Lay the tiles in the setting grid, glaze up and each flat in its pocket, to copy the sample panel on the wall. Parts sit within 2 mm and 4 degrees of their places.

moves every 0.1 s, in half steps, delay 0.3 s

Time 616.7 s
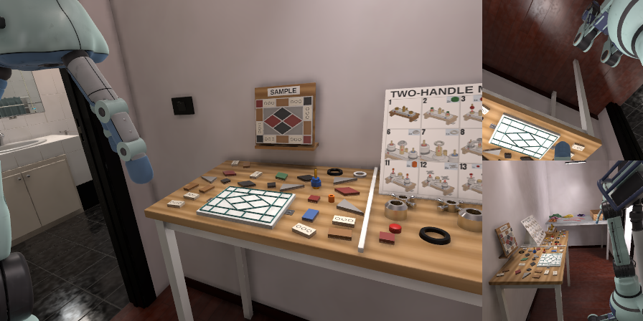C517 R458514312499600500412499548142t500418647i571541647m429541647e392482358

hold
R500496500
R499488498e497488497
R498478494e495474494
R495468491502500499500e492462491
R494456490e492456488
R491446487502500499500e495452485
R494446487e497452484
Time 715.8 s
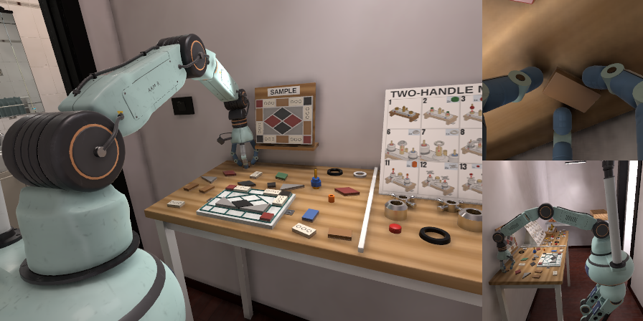C517 R496581501506600497505502600040t500473646i524514646m475514647e464483429

R500480500
R500486500
hold
hold
hold
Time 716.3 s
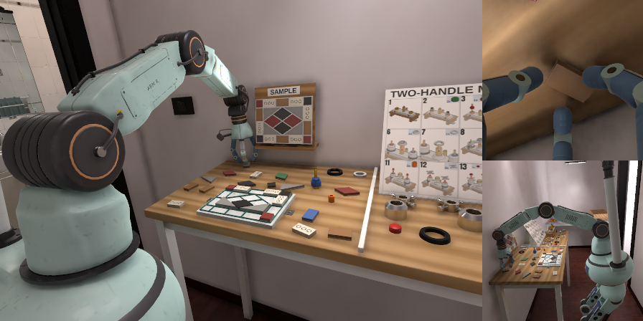C517 R496577501506600497505502600040t500472646i524514646m476514647e464481428

R498494507501502502500t500493501i506504501m494503500
R496490511504506505500
R498498510504512507500t500494500i505503500
R500510506504514507500
R501512504502508506500
hold
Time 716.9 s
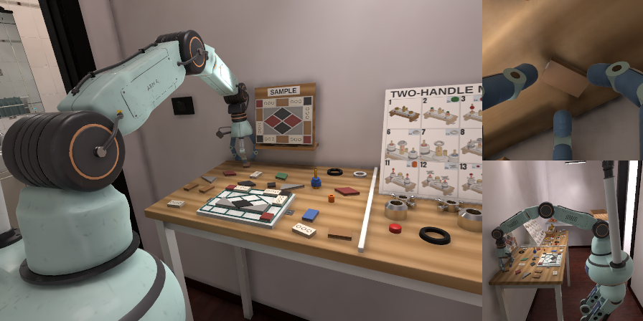C517 R495575503503600499508501600051t500467647i529517647m471517647e464481428

R500500500
hold
hold
hold
R500506500
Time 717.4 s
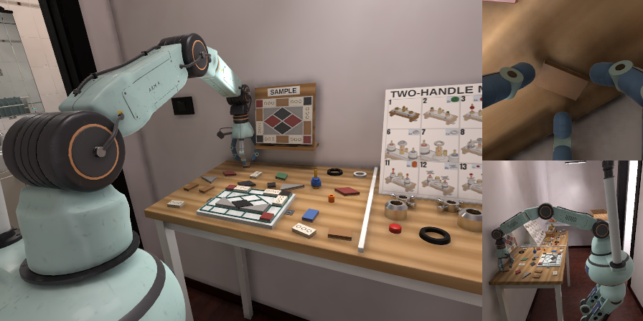C517 R495577503500600500514500599053t500465646i530517646m470517647e465483428

R498510501
R498516501
R500516500
R500514500
R500510500
hold
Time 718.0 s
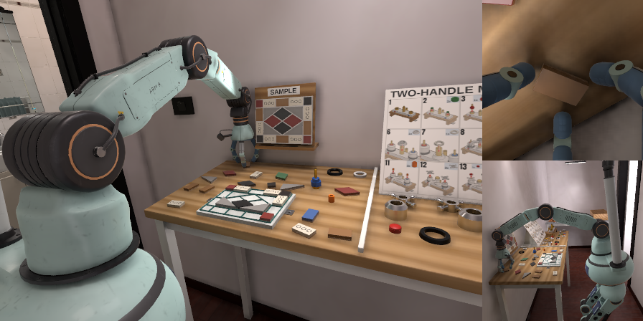C517 R495580503500600500514500599054t500465646i530517646m470517647e465484428

hold
hold
Rt500504500i496498500m505497500
hold
Rt500504500i496498500m505497500
Rt500504500i496498500m505497500
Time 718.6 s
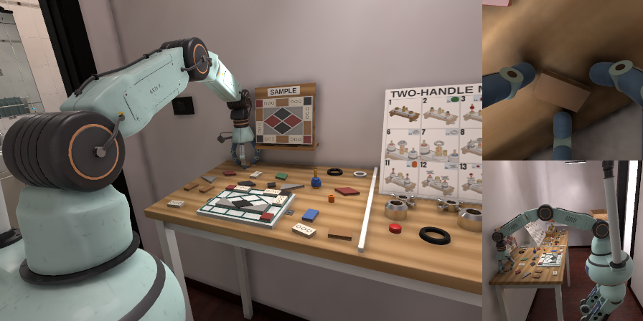C517 R495581503500600500514500599053t500465646i530517646m470517647e466485429

Rt500504500i496498500m505497500
Rt500504500i496498500m505497500
Rt500504500i496498500m505497499
Rt500504500i496498500m505497499
Rt500505500i496497500m505497500
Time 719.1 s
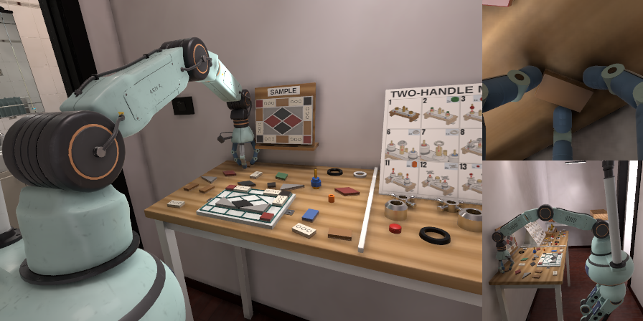C517 R495581503500600500514500599038t500472646i524514646m478513647e466485429

Rt500501499i498499499m503499499
Rt500505498i494496497m507496497
Rt500508497i489494495m512493494
Rt500509496i488494494m513493493
Rm512493494
Ri489496496
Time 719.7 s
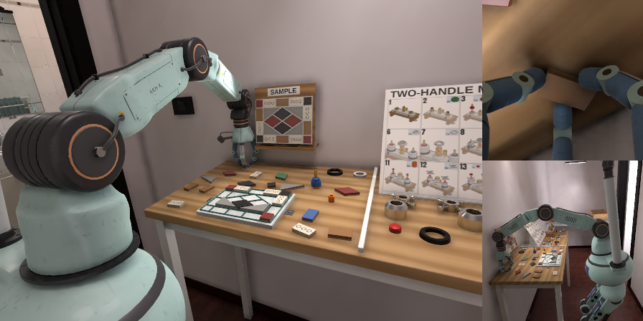C517 R495581503500600500513500599032t500475646i521512646m481511647e466485429

hold
hold
R499472498
R496448493
R480448464t500505498i490495495
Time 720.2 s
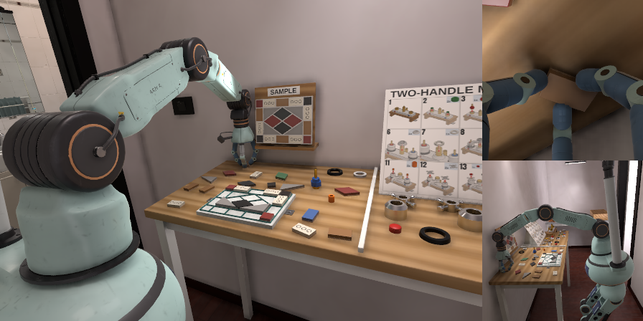C517 R495581503500600500513500599028t500477645i520510646m482510646e466485429

R464462431t500500501i494498497m506499498
R461478409500504500500i493497497m507499498
R465492398500510500500t500502500i492497496m508499497
R472500394497518500500t500503499i490496496m509498496
R478500392497524500500m510498496
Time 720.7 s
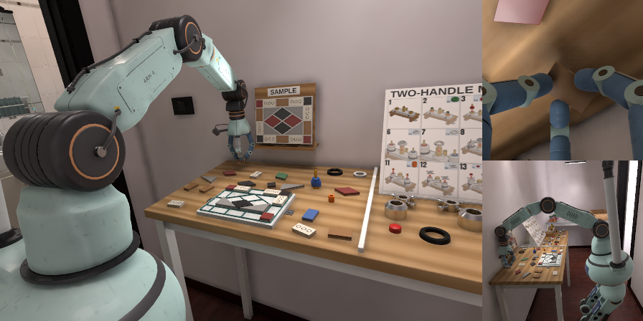C517 R491572496500600500513500599022t500482644i519509646m484506645e463471423

R480500391498528501500
R480498394498528501500
R481498392498526501500i489496495
R482500394498526501500
R481502395498526501500
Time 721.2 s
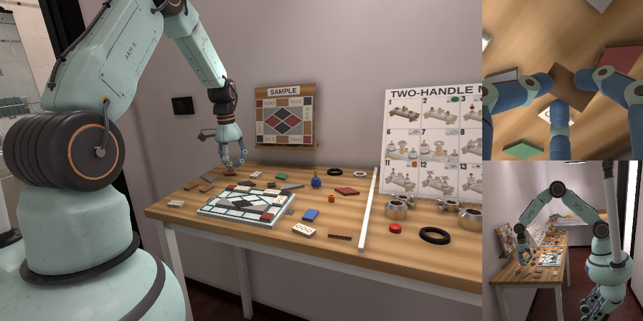C517 R483571467501600501530499595022t500482644i519509646m484506645e458450407

R482504405497524500500t500502499i490497496m508498497
R487514430497518500500t500501499i492498496m507499497
R493522456498512501500t500500499i493498497m506500498
R497516479
hold
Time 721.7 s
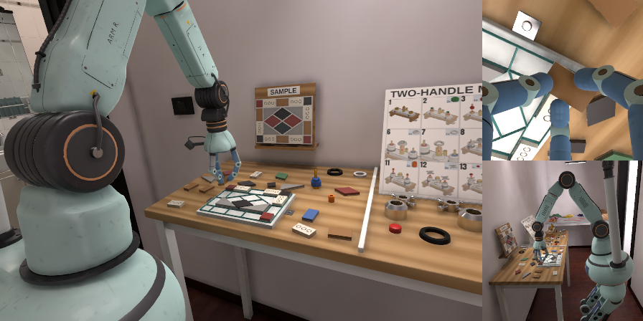C517 R478571438501600501553499585022t500482644i519509646m484506645e455439392

Rt500500501
hold
Rt500498501i496500498m503502499
R504502502498492507500m503501499
R507502502498482513500i496500499
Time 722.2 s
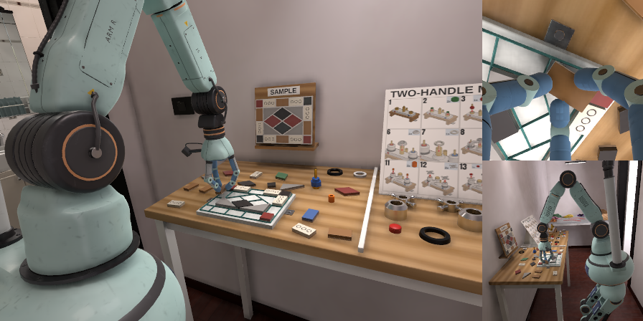C517 R477574432500600500557500582022t500481644i519509646m484506645e455438391

R511504501499478517500m503501499
R508508501499478517500
R506508500498486510500
R502510499t500501500i495498498m504500499
R500510500t500502499i493497497m506499498
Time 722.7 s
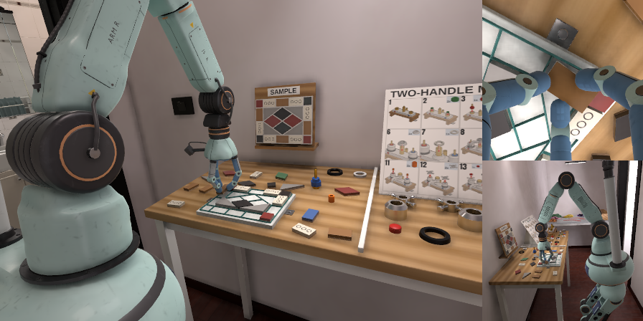C517 R478575432492600498548505588024t500479645i520510646m484507645e458440392

R500508500t500503499i492497496m507498497
Rt500504499i491496496m508498497
R500500500i490496496m509498496
hold
hold
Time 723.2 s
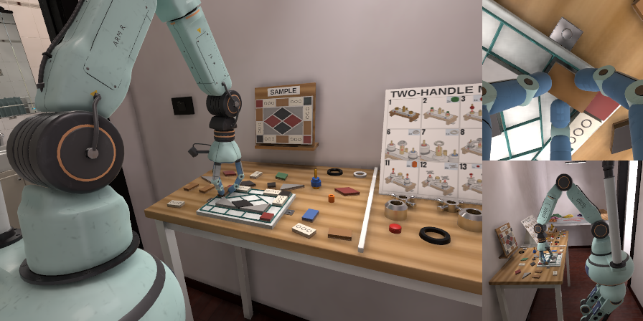C517 R478577433488599497542508590022t500481644i519509645m484506645e461442395

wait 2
R499500498t500501499i492497497m507499497
R496500498t500500499i493498498m506500498
R496502498i493498497
hold
Rt500500501
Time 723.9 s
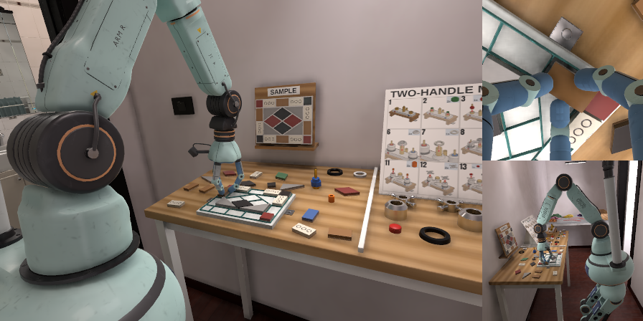C517 R478577433488599497542508590022t500482644i519509646m484506645e461442395

hold
hold
R500502500
hold
R500504500m507499497
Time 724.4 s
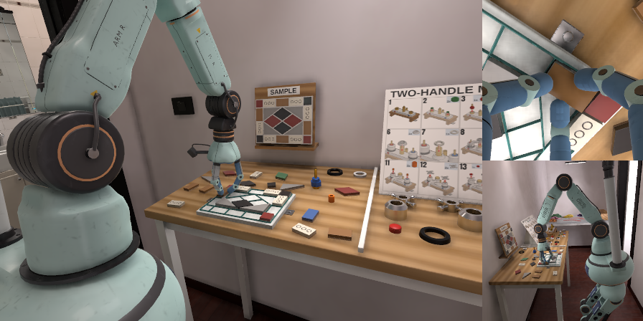C517 R478577432488599497542508590022t500482644i519509645m484506645e461442394

Rt500502499i491497496m508498496
Ri490496496m509498496
Rt500503499m510497496
Rm509498496
Rt500500499i493498497m506500498
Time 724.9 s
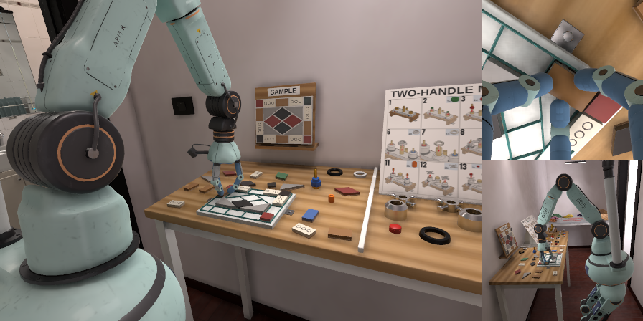C517 R478577432488599497542508590022t500482644i519509645m484506645e461442395

Rt500495501i499502499m498504500
Rt500491503i504504501m493507502
Rt500491503i505505501m492508502
hold
Ri502502501m497502501
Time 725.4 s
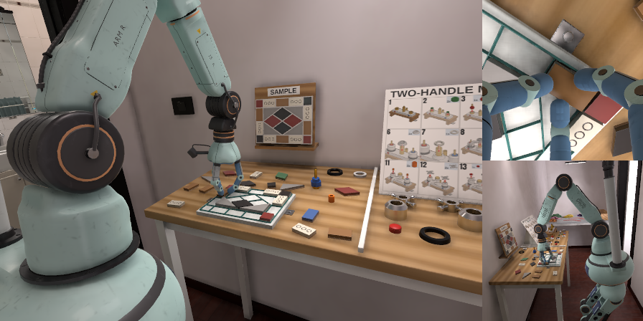C517 R478577432488599497542508590022t500482644i519509645m484506645e461442395

Rm499500500
hold
hold
R502486506500508500500t500488500i510506500m490506500
R508474512499516498500t500487500i511506500m489507500
R513476518497524497500t500490500
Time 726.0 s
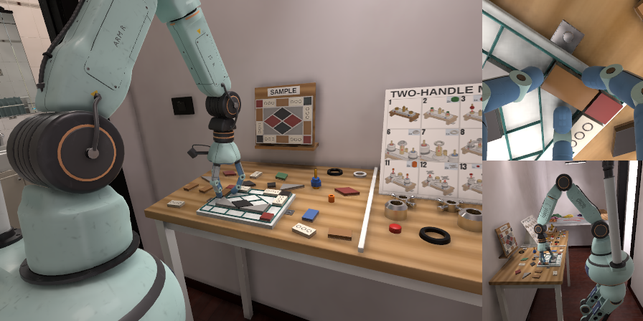C517 R478577432488599497542508590039t500473647i524514647m476513647e461442395

R517484523498530494500
R518490524498534494500
R518494524499534496500
R519496526499534496500
R519496526499536496500
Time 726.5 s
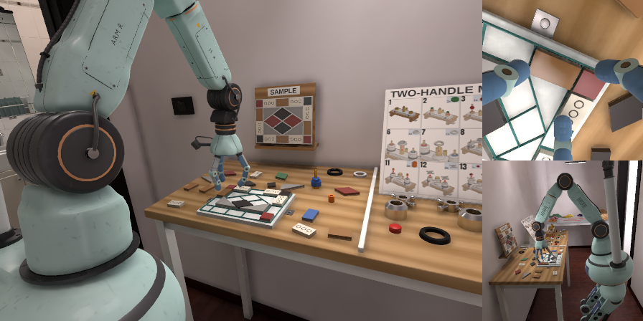C517 R481572437490599497560508580063t500460647i534520647m466520647e460441394

R519498526499534496500
R519500526499534496500
R519502526499534496500
R519504526499534496500
R519504526500534497500
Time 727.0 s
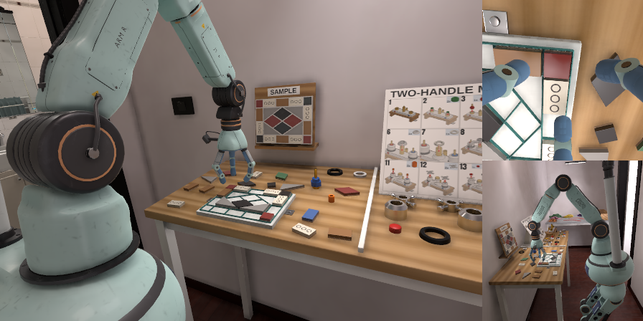C517 R486571443494600498583506556064t500460647i535520647m465520647e461443396

R518504524502534496500
R520510523500534494500
R517514523500534494500
R513520518500530497500
R510522512502522499500
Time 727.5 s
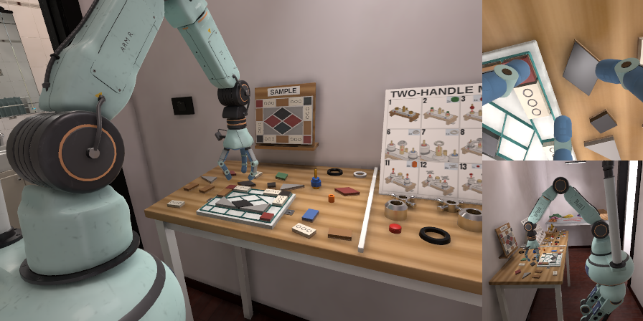C517 R492573450497600500596503526064t500460647i535520647m465520647e463446400

R505514506502512499500
R501504502502504499500
R500500500
hold
R500502500t500505500i495497500m504497500
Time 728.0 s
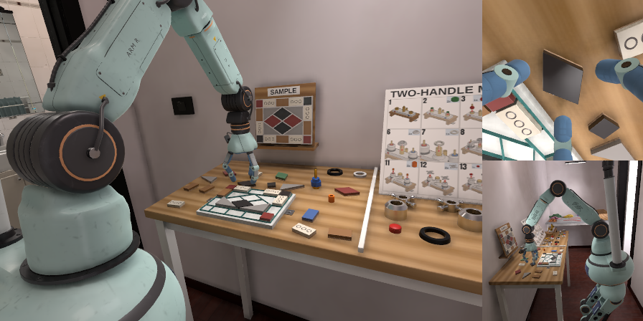C517 R494577454500600500600500506064t500460647i535520647m465520647e465450404

R500510500
R500518500499500498500t500505500i495497500m505497500
R500520500t500505500i495497500m505497500
R500516500t500505500i495497500m505497500
R500510500t500505500i495497500m505497500
R500506500t500505500i495497500m505497500
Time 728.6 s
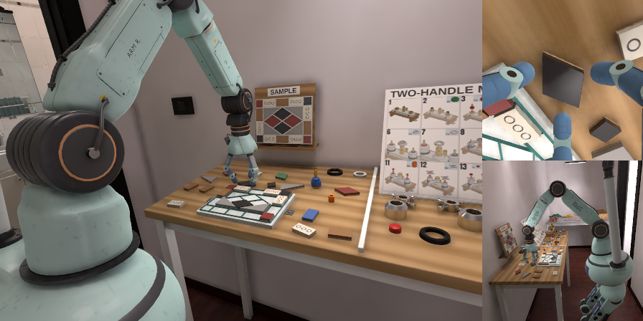C517 R494579454500600500600500506054t500465647i530517647m469518647e465451405

Rt500505500i495497500m505497500
Rt500503499i496498499m504498499
Rt500506497i491495496m508496496
Rt500510496i487492494m513493494
Ri486492494
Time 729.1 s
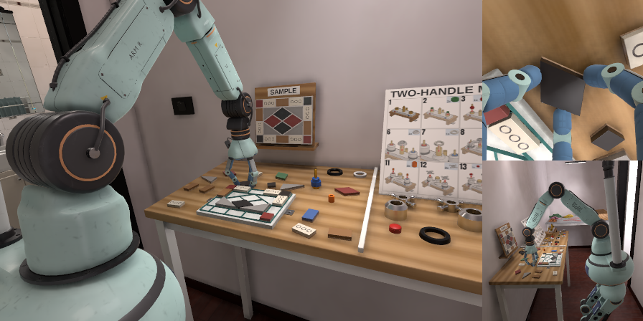C517 R494581454500600500600500506041t500471647i525514647m475514647e466453406

hold
Rm512495496
hold
R500496500
R500480494
R503462485
R504456462
R505458438
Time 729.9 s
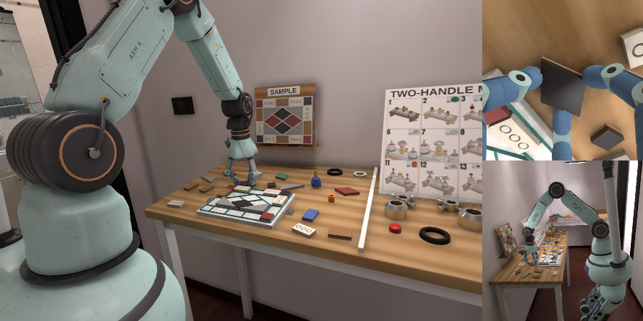C517 R494581454500600500600500506040t500472646i524514647m475513646e466453406

R507472420500502500500
R509488413
R509500416498502501500
R507506423498502501500
R507514441
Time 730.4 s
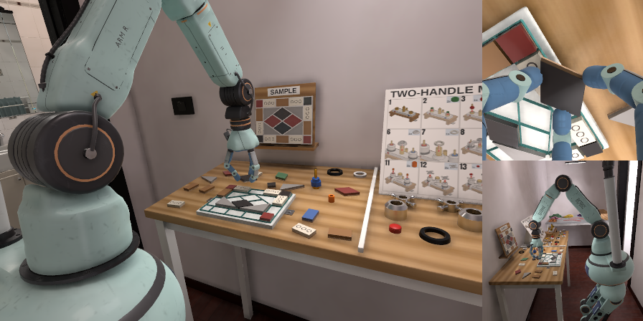C517 R496571439501600501600499505040t500472646i524514647m475513646e463443395

R503518463m513496496
R501512483
hold
hold
R500500500
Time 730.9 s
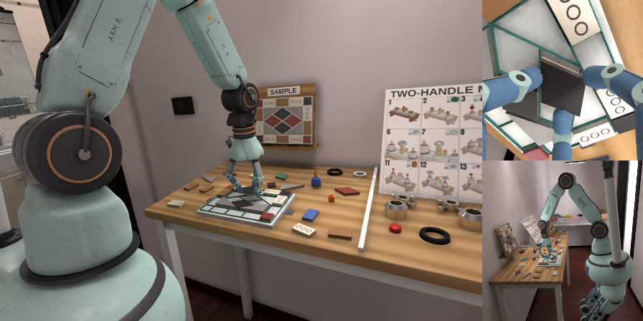C517 R497574423500600500600500504040t500472646i524514647m476514646e464440388

R500500500500502500500
R497504500
R494508500499504498500
R497508500
R500508500
R500512500
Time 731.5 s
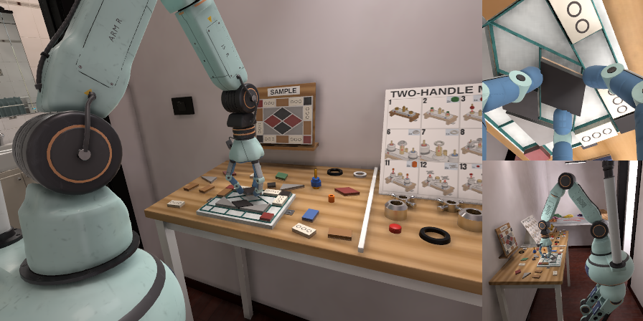C517 R497575423500600500600500503040t500472646i524514647m476514646e464440388

R500512500
R500508500
hold
hold
hold
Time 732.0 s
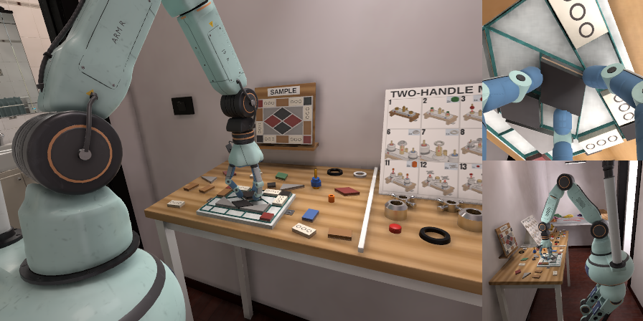C517 R497578423500600499600500502040t500472646i524514647m476514646e466441390

Rt500504499i493496498m507498498
Rt500501500i499500500m501500500
Rt500498500i502501500m498501500
Rt500496500i503502500m497502500
hold
Rt500498500
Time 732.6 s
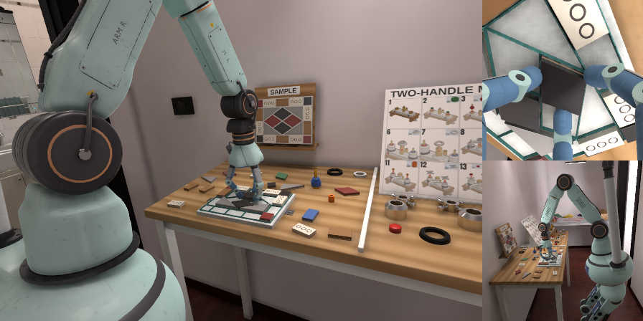C517 R497578423500600500600500502042t500472647i526515647m475514647e466441390

hold
Rm499500500
Rt500499500i500500499
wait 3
R505482509501508502500t500499500i502501500m499501500
R513468518501516502500
R523470530500522500500t500499500i501501500m499501500
R531482539500528500500
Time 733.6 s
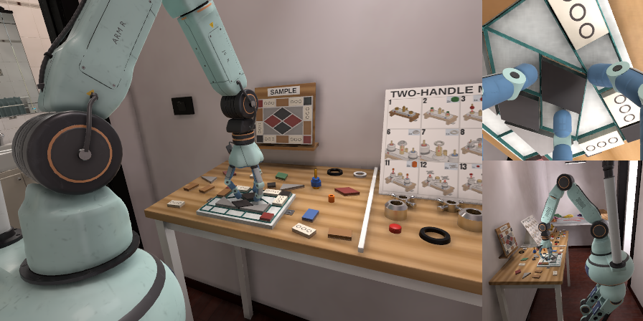C517 R497578423500600500600500502049t500467647i528516646m472516647e466441390

R533490545500532500500
R535494547500532500500
R533500545501532502500
R533504545501532502500
R533510545500532500500
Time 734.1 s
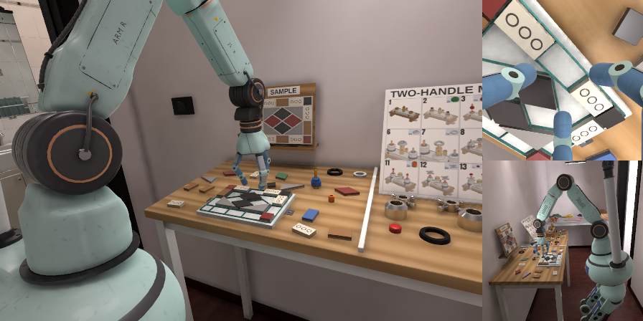C517 R503572431500600500598500480052t500466647i529517646m471517647e466442391

R532516544500530500500
R523522533502526499500
R515526521502520499500
R508518509
hold
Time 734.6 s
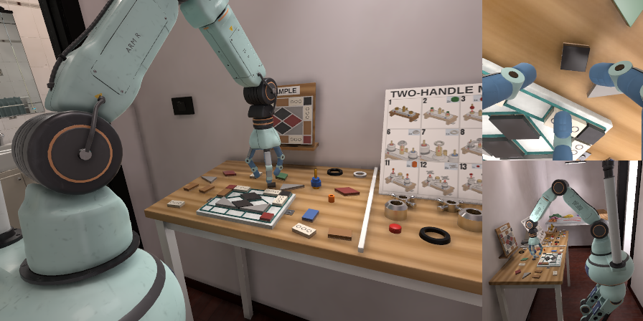C517 R512573444499600499588501452052t500466647i529517646m471517647e472450398

R500500500
hold
Rt500505500i496497500m504497500
R498510501
R498518501t500505500m504497500
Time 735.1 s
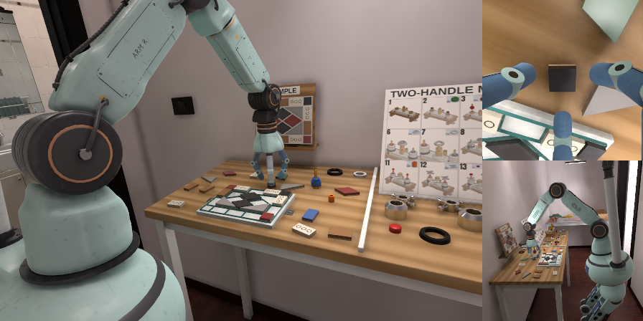C517 R514577446500600500583500444052t500466647i529517646m471517647e474453401

R500518500t500505500i496498500m505498500
R500514500t500505500i496498500m505498500
R500510500t500505500i496498500m505498500
R500506500t500505500i496498500m505497500
Rt500505500i496498500m504497500
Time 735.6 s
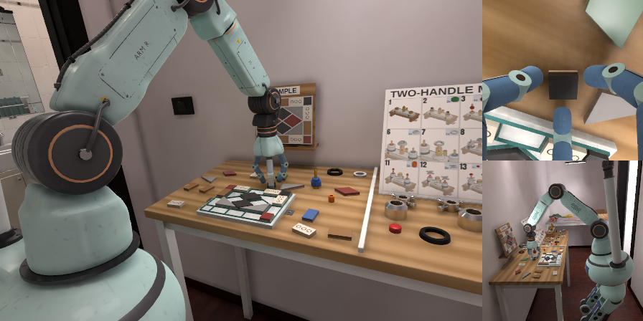C517 R514580447500600500583500444039t500473647i525514646m476514647e475454402

Rt500505500i496498500m505497500
Rt500499500i501500500m505497500
Rt500503498i496497498m504498498
Rt500507497i491494496m508495496
Rt500510496i488493495m508495495
hold
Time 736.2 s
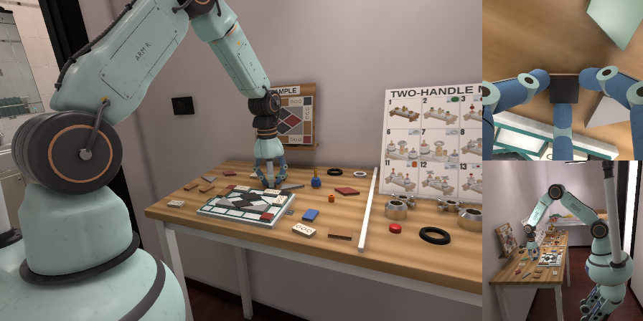C517 R514581447500600500583500444029t500478647i521513647m482511648e476455402

Ri489493495m508496496
R499496498500498500500t500509496i490492495
R493476495500490500500
R484458490500482500500i489491494
R470454481500472500500t500509496m509495495
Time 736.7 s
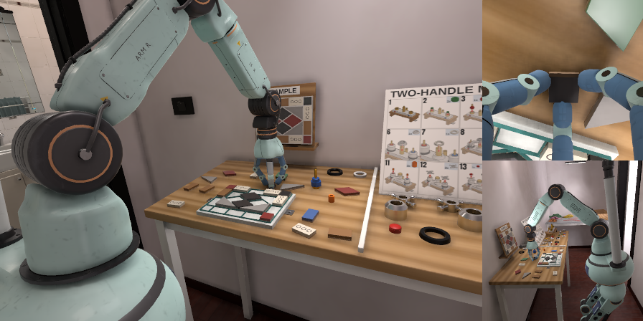C517 R514581447500600500583500444025t500480646i519512646m484509646e476455402

R458464470499466498500
R449476465499464498500
R445486463500462500500
R443494462498462501500
R445498460498462501500
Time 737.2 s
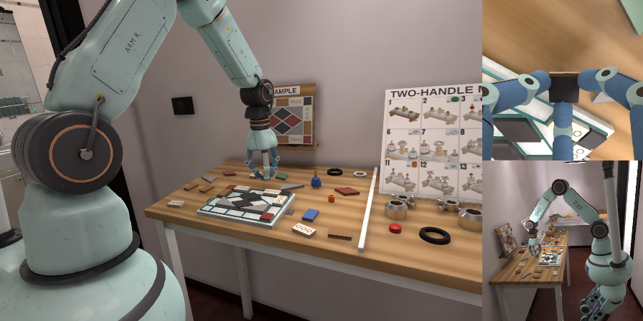C517 R508572442500600500592500462025t500480646i520512646m485509645e469447396

R445500460498464501500
R443500462500464500500t500510496i489490494m508495496
R443500462500464500500
R443500462498464501500
R443500462498462501500
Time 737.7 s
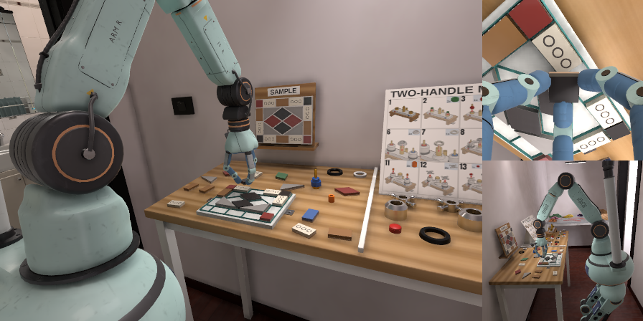C517 R493571432500600500600500497025t500480646i520512646m485509645e461439390

R443502462500462500500
R443504462500464500500
R446506462498464501500
R453514467498468501500
R464518476500476500500m507495497
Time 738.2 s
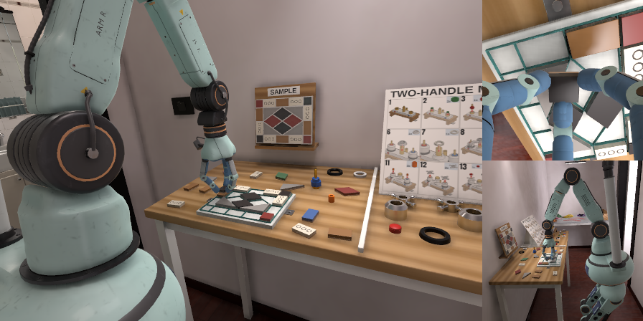C517 R477571421501600500595499532025t500480646i520511646m485509645e453434383

R481512487500488500500
R493504495
hold
hold
R504504502498504501500
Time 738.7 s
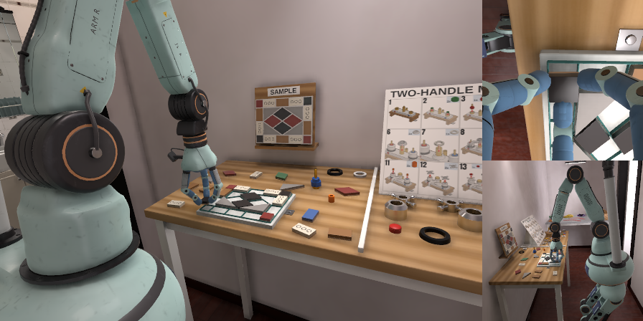C517 R466574414501600500584499554025t500479646i520511646m485509646e450432382

R504510502500506503500
R503510500
R500508500
R500510500t501510496i488489494m506496497
R500512500
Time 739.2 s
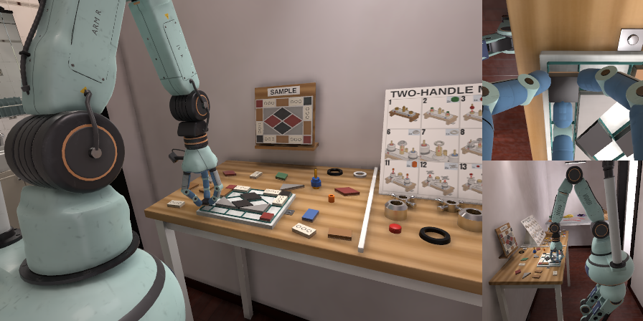C517 R467575414499600500585500552025t500479646i520511646m485509646e451433383

R500508500
hold
hold
Rt501508497i491492495m504497498
Rt500503499i497497498m501499499
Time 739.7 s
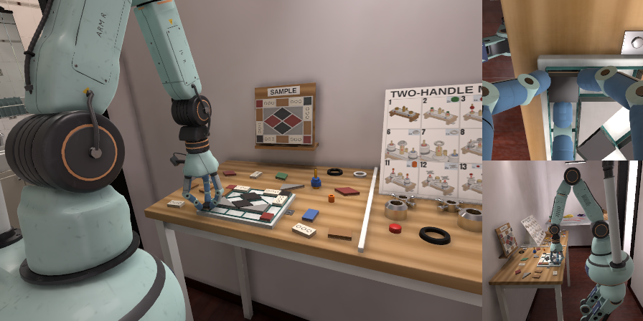C517 R467578414499600500585501552025t500479646i520511646m485509646e453434385

Rt500499500i501500500m499501500
Rt500497500i503501500m497502500
Rt500495500i504502500m496503500
Rm496502500
Ri501501500m496502500
Rm496502501
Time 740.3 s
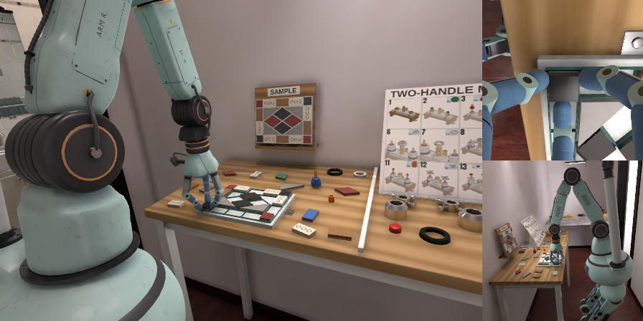C517 R467578414499600500585501552029t500477647i522512647m483510646e453434385

Rt500499500
hold
hold
R494478502
R487458509
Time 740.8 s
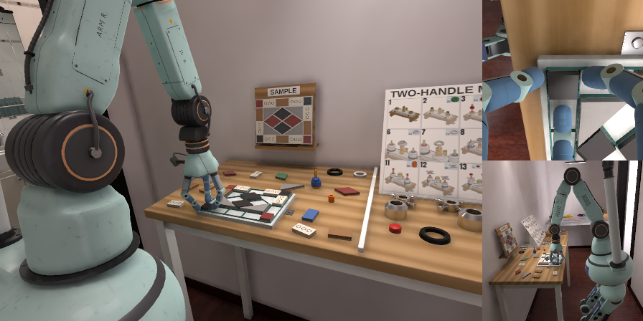C517 R467578414499600500585501552038t500473647i524514646m477513647e453434385

R463462521
R445476534
R449494533
R463508524
R481510511
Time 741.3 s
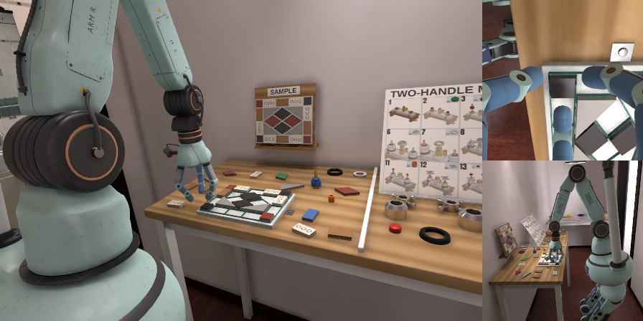C517 R461571417500600500585500552038t500473647i524514646m477513647e448431380

hold
hold
hold
Rt500497501i502502501m497502501
Rt500484504i513508504m486508504
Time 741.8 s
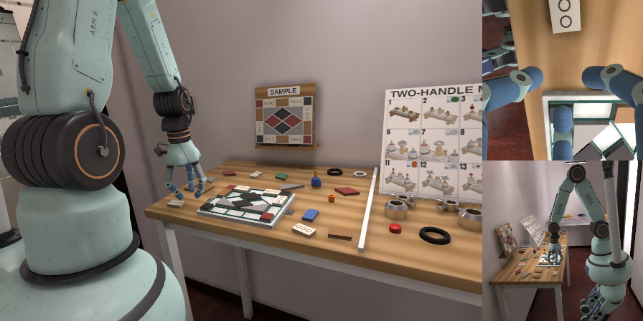C517 R455572421500600500585500552038t500473647i524514646m477513647e445432383

Rt500469504i530518504m469518504
Rt500456500i540523500m462522500
Rt500463497i535520496m465520496
hold
Rt500488497
